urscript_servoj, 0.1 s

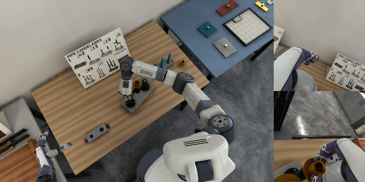R joints 57 17 -56 64 88 -99 -96, 538 -75 231, 0 0 -100, -71 70 0, 25, tips 13 26 124, 24 66 125, 6 66 124, -10 40 65, -21 39 59. L joints -1 49 38 130 76 -76 66, 460 343 531, 39 -76 -52, -89 -45 0, 96, tips 15 12 123, 21 -106 124, 4 -106 125, -13 -107 122, -28 -104 102. Torso joints 910. Base. Camera 147 131 1435, 29 -20 -93, -60 -80 -2
servoj([0.9877, 0.3001, -0.9729, 1.1096, 1.5402, -1.7324, -1.6754]) # right
rq_move(190) # right
set_thumb([0.013, 0.026, 0.124]) # right
set_index([0.024, 0.066, 0.125]) # right
set_middle([0.006, 0.066, 0.124]) # right
set_ring([-0.010, 0.040, 0.065]) # right
set_little([-0.021, 0.039, 0.059]) # right
servoj([-0.0108, 0.8555, 0.6716, 2.2761, 1.3302, -1.3234, 1.1594]) # left
rq_move(0) # left
set_thumb([0.015, 0.012, 0.123]) # left
set_index([0.021, -0.106, 0.124]) # left
set_middle([0.004, -0.106, 0.125]) # left
set_ring([-0.013, -0.107, 0.122]) # left
set_little([-0.028, -0.104, 0.102]) # left
set_torso([0.910])
set_base([0.000, 0.000, 0.0000])

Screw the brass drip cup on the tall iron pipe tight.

servoj([0.8544, 0.4264, -0.8743, 1.3671, 1.4622, -1.4804, -1.1888]) # right
rq_move(233) # right
set_thumb([0.018, 0.050, 0.116]) # right
set_index([0.022, 0.056, 0.122]) # right
set_middle([0.006, 0.057, 0.120]) # right
set_ring([-0.010, 0.040, 0.062]) # right
set_little([-0.020, 0.040, 0.056]) # right
servoj([-0.0141, 0.8524, 0.6791, 2.2771, 1.3336, -1.3259, 1.1561]) # left
